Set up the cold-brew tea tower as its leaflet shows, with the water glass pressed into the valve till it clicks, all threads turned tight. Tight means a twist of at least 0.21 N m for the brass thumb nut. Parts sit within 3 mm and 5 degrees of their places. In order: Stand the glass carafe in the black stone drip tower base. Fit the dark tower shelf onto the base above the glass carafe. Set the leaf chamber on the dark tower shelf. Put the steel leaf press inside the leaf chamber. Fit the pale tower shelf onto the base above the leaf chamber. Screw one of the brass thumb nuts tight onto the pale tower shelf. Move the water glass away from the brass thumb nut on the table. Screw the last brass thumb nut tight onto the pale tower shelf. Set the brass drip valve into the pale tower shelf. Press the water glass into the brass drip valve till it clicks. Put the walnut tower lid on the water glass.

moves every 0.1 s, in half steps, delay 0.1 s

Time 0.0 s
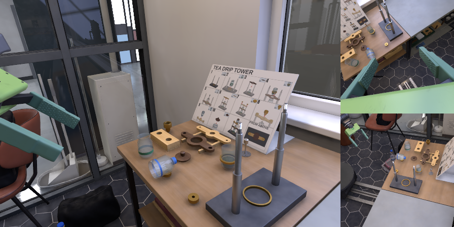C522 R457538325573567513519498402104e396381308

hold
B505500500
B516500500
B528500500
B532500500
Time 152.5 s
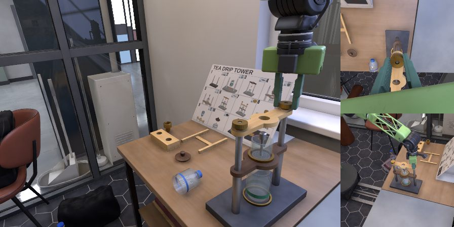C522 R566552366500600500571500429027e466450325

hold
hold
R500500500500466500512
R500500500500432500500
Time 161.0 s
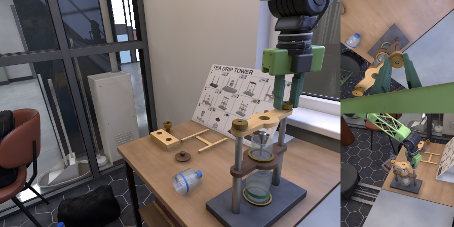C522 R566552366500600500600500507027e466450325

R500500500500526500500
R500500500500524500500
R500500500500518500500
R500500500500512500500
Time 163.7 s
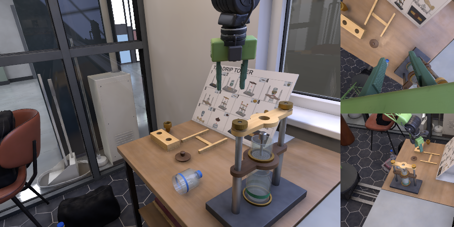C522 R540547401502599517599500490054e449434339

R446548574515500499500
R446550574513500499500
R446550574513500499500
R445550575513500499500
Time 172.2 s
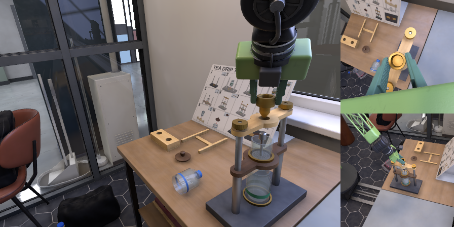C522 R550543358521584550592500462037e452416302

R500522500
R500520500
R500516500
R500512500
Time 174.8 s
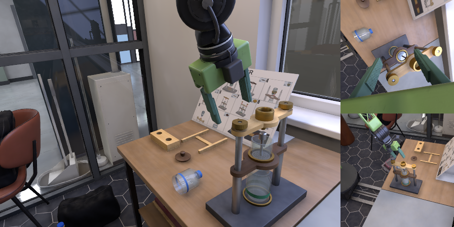C522 R532548361530591527581461544080e439406313

R452568520467434474500
R459560517474446478500
R466552515479458483500
R466548515483462486500
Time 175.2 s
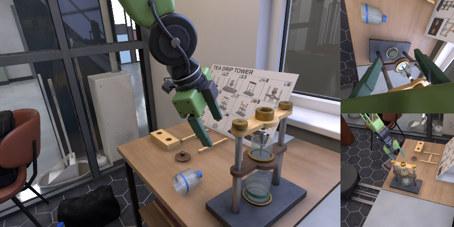C522 R523562365538590520540464584080e439410323

R461556516480454481500
R457566519474442478500
R454570522471434475500
R456564522473430475500
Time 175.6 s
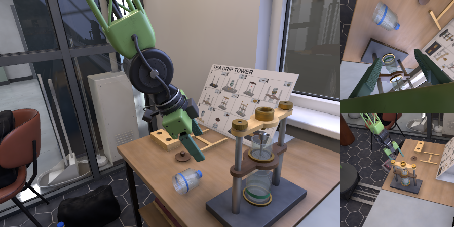C522 R515573368543588521507474596080e441416330

R461552518478438480500
R472540514483450484500
R481526512490464489500
R490514506495482495500
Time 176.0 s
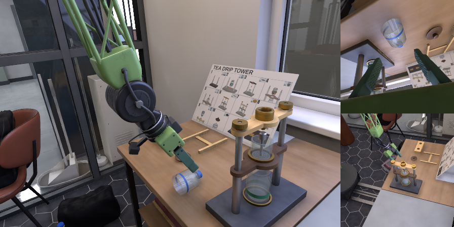C522 R506587373546584528453497588080e444424336

R496504501499494498500
R498500500500498500500
hold
hold
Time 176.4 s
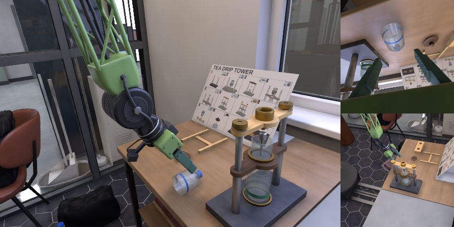C522 R504589373546584530445500584080e445426337

hold
R500504500
R502512500
R503528503
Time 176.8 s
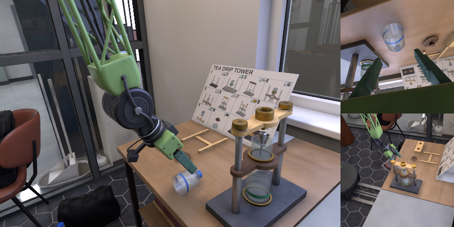C522 R504589373546584530445500584080e445426337

R503542503
R505552503
R507554504
R507554504
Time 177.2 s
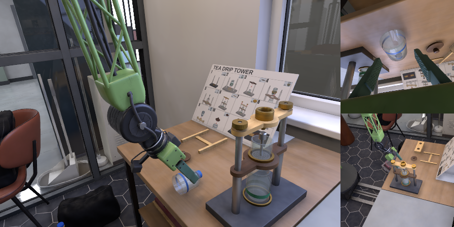C522 R505597374546584530445500584080e449433339

R505548503
R503536503
R503524503
R501516502
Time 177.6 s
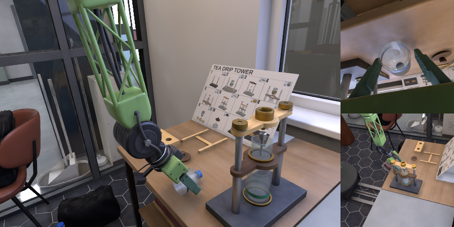C522 R507608375546584530445500584080e453442342

R502508500
hold
R500500500500500500465
hold
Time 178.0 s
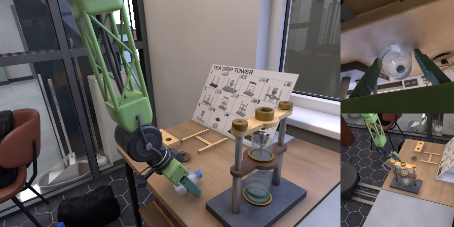C522 R507610375546584530445500584080e454445342

hold
hold
hold
hold
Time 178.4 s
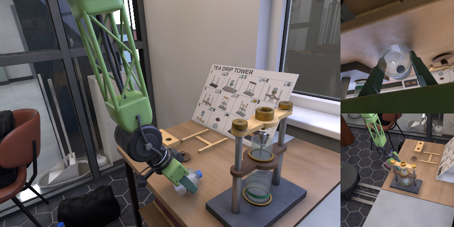C522 R507610375546584530445500584056e454445342

hold
hold
R500496500
R500490500
R500478498498498500500
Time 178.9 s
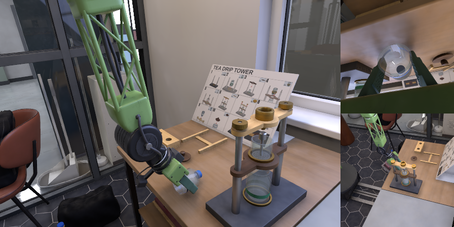C522 R507610375546584530445500584055e454444342

R502468499498494500500
R507456497494486499500
R509448496490476498500
R514442495484466496500
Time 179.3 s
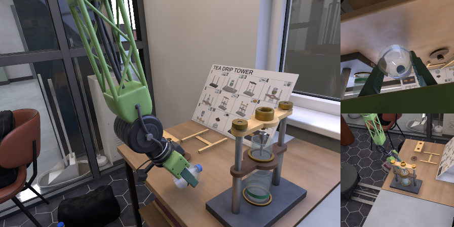C522 R507603375544584530441503580055e452438340

R518444492481460495500
R523442491477458493500
R527438488475458492500
R532428487471462491500
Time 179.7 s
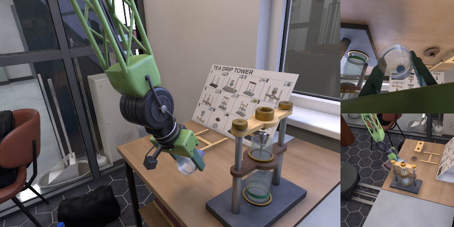C522 R511590373539587530420516559055e448428333

R535420484469466491500
R535412482471472493500
R542410479469476493500
R541414481467474492500
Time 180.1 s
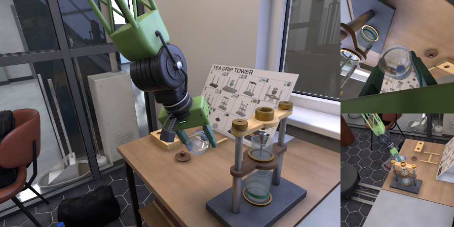C522 R519573369538590520410531530055e442417329

R539418482465470490500
R535426483463466489500
R532436485462462489500
R530442486460460486500
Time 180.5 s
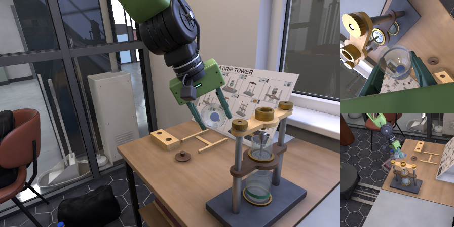C522 R527555365541591506409541499055e436409326

R530442486460460486500
R528444486458462486500
R528446486456464486500
R530446486454464485500
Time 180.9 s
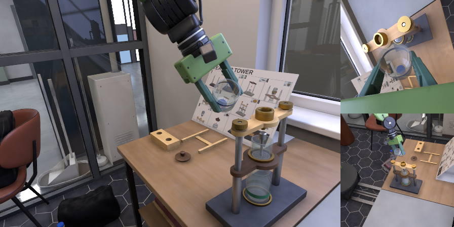C522 R533544362549587494418544463055e431405327

R532448487454466485500
R539458484454468485500
R545468482452470485500
R550480479452472487500
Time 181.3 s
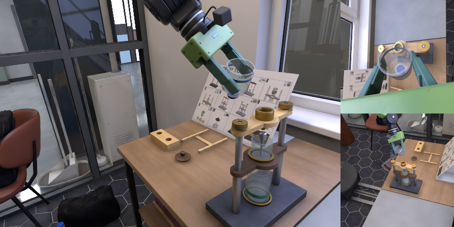C522 R541531358563575479440530426055e429404329

R552488481454474487500
R545494484463480489500
R534498487471486491500
R521498490483492494500
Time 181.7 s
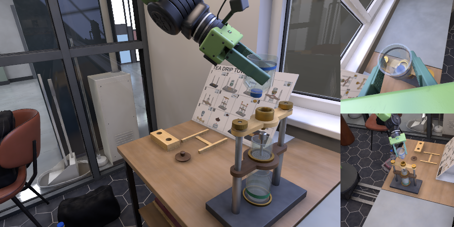C522 R552527354574560469457507410055e433409331

R509502496493496496500
R502502499
hold
R500500500500500500500
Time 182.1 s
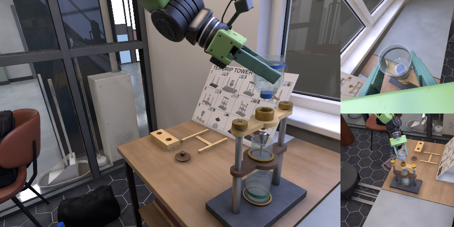C522 R555527353577554468461500408055e435411332

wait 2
R500502500
R500504500
R500510500500500502500
R500514500
R500518500
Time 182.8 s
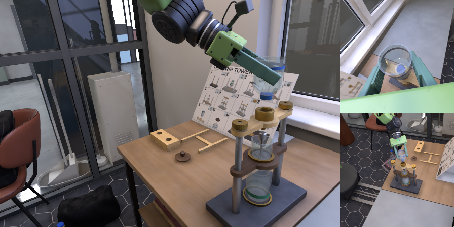C522 R555528353577555468462500408055e435412332

R498520500
R500522500
R500522500
R500520500
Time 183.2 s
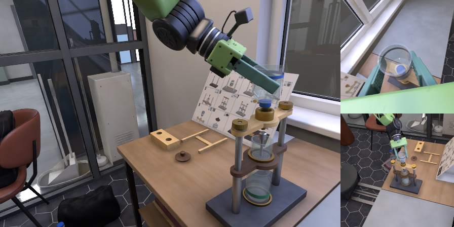C522 R555533353577555468461500408055e437414333

R500518500
R500518500
R502516500
R502514499500500502500
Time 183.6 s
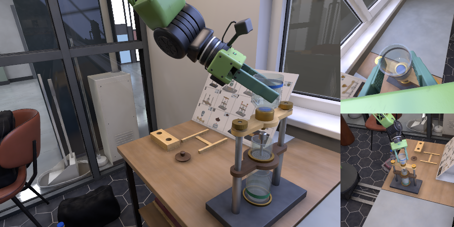C522 R555537353577555468461500408055e439417334

R502518499
R502520499
hold
hold
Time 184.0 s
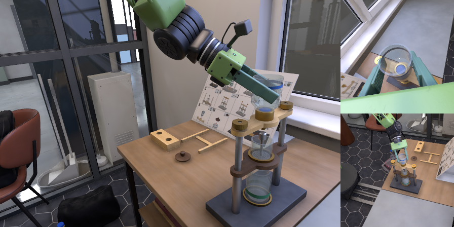C522 R555537353577555467461500408055e439417334

R502510499
R502502499500500502517
hold
hold
R500498500
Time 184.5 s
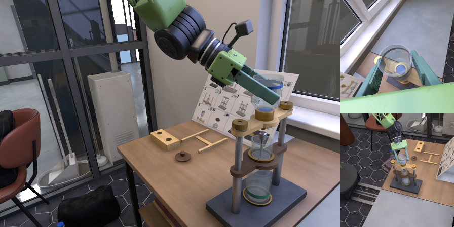C522 R555538353577555467461499408069e439417334

hold
hold
hold
R498498501
R493494503
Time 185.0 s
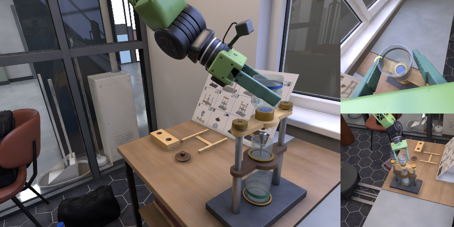C522 R555537353577555467461499408073e439417334

R482486508
R470480514
R458478523502498500500
R452486530501496502500
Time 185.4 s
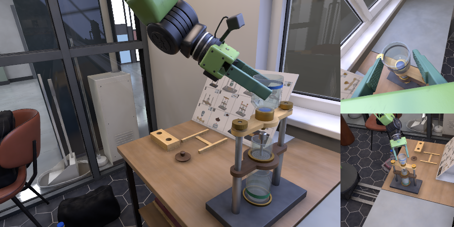C522 R550534355577555468462499408073e436414335

R451508542501494506500
R451538550502492511500
R455564559501488513500
R456576564503486513462
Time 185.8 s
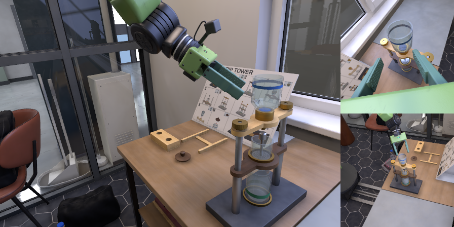C522 R539538365575560473467498406072e430411339

R456582566503484515500
R456582566503484515500
R456582566503484515500
R455584568505484515500
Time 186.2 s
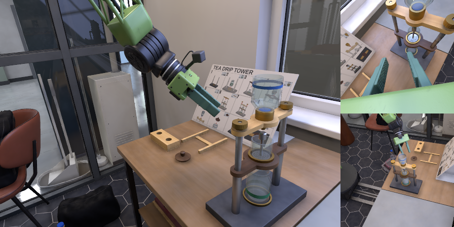C522 R529556380571568483479497402038e431418348

R453584567505484515500
R453582567503484515500
R455582568503484515500
R456582566505484515500
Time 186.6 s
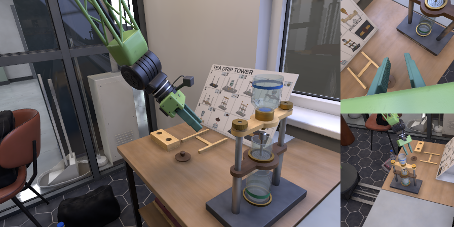C522 R519575395565576492491497400034e431428358

R454580563505486515500
R455576559503486515500
R463564553501486513500
R472550541502490511500
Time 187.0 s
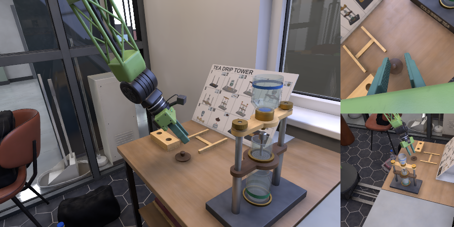C522 R509592409556583500502499400035e431438368

R484530525503494507500
R491516512
hold
hold
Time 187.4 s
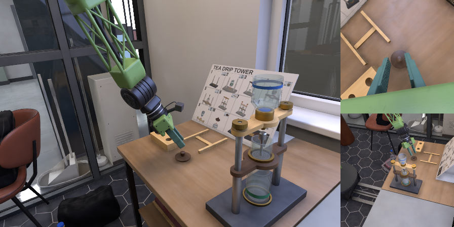C522 R506598413553585503506500400035e431444372

hold
R500500500
hold
R500506500
R502512500
R504528499
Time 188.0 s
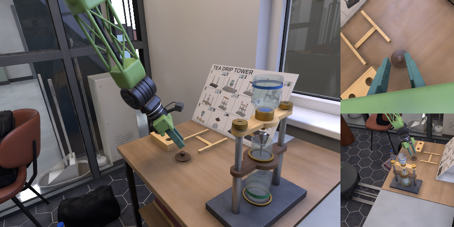C522 R506599413553585503506500400034e431444372

R505540497
R506544499
R506536501
R502522500
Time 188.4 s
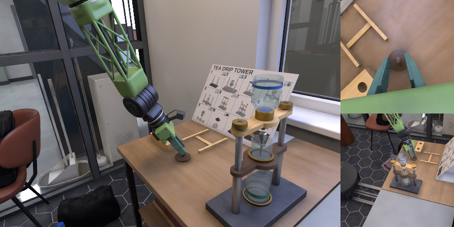C522 R507606413553585503506500400035e434450373

R500510498
hold
R500500500
R500502500500498500474
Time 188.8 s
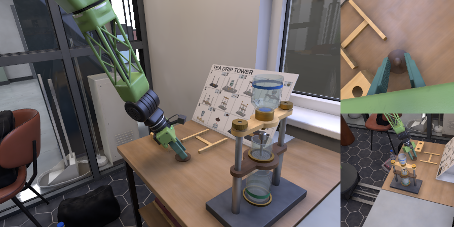C522 R507609413553585503506500400034e435453374

hold
hold
R500500500
hold
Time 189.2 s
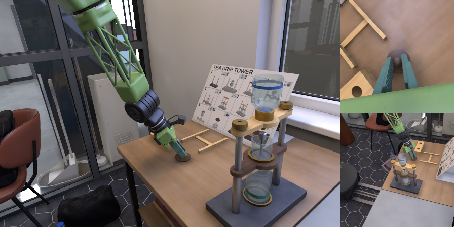C522 R507610413553585504507500400018e435453374

hold
hold
hold
R500496500
R500492500
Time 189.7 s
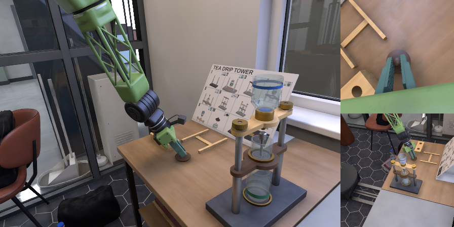C522 R507609413553585504507500400016e435453374

R503478497
R506462493
R512442484
R518428475
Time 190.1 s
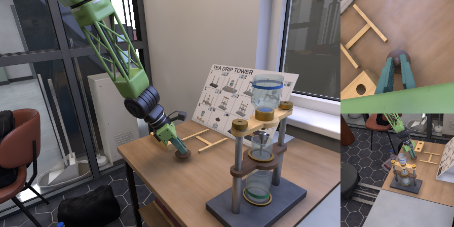C522 R508605412553585504507500400016e434449372

R527418465500502502500
R532412460
R532412458
R532412458
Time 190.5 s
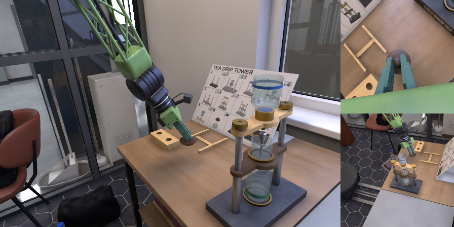C522 R512589407552585503506500400016e433435363

R532410458
R533410456500502500500
R533410456
R532412458
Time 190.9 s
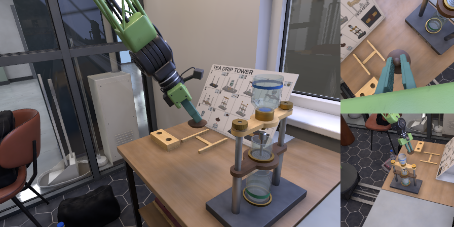C522 R521567396552585503506500400016e432421351

R532410458
R534410459
R535410457
R535412457
